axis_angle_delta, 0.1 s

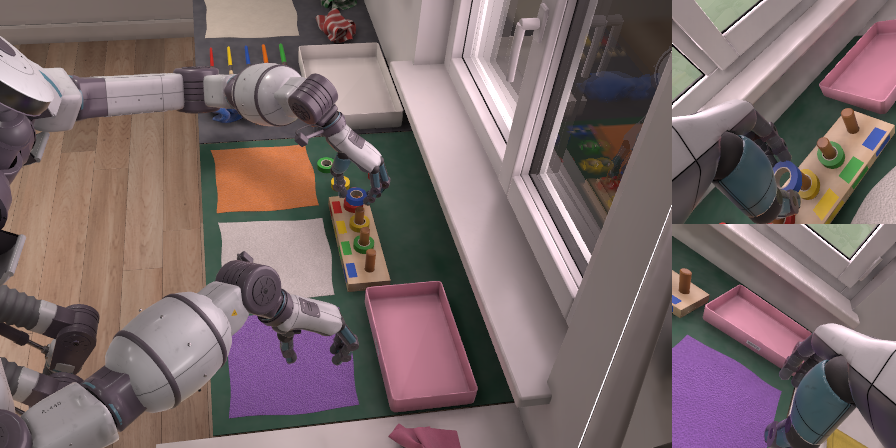R 731 -312 131, 0 0 -100, 99 11 0, 62, tips 21 17 153, 30 99 154, 6 99 155. L 846 140 125, -1 0 -100, -96 29 1, 39, tips 22 -27 153, 30 -85 155, 5 -87 155. Base. Camera 675 -1175 1287, 7 72 -69, 100 -6 4

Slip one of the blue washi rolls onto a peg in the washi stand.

right position: 0.0 0.0 0.0; rotation: 0.95 -0.31 0.10 0.1; gripper: 6.2; thumb: 0.0 0.0 0.0; index: 0.0 0.0 0.0
left position: 0.7 -4.3 0.0; rotation: 0.07 -0.21 0.97 2.3; gripper: 2.4; thumb: 0.1 -1.4 -0.3; index: -0.1 0.9 -0.2; middle: 0.0 0.5 -0.2
base: 0.0 0.0 0.0
